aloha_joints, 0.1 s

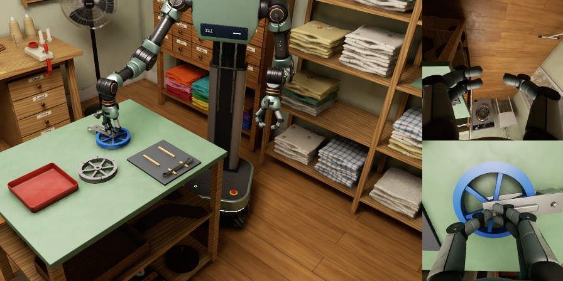R joints 24 25 67 23 -93 107, 526 -434 52, 0 1 -100, -44 -90 -1, 2, tips 0 -11 145, 12 8 147, -12 8 146. L joints -8 12 125 11 -94 -110, 442 272 137, 38 0 -93, 42 89 17, 32, tips 0 25 129, 12 -24 131, -12 -24 130. Torso joints 786. Base. Camera 1990 300 1087, -82 -15 -56, -20 98 4
[-0.137, 0.214, 2.179, 0.187, -1.641, -1.919, 0.25, 0.000, 0.025, 0.129, 0.012, -0.024, 0.131, -0.012, -0.024, 0.130, 0.411, 0.433, 1.170, 0.403, -1.615, 1.862, 0.01, 0.000, -0.011, 0.145, 0.012, 0.008, 0.147, -0.012, 0.008, 0.146, 0.786, 0.000, 0.000, 0.000]

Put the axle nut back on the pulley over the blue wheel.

[-0.136, 0.213, 2.179, 0.187, -1.641, -1.920, 0.25, 0.000, 0.025, 0.130, 0.012, -0.024, 0.130, -0.012, -0.024, 0.130, 0.417, 0.433, 1.161, 0.402, -1.608, 2.390, 0.00, 0.000, -0.006, 0.143, 0.012, 0.005, 0.146, -0.012, 0.004, 0.145, 0.786, 0.000, 0.000, 0.000]
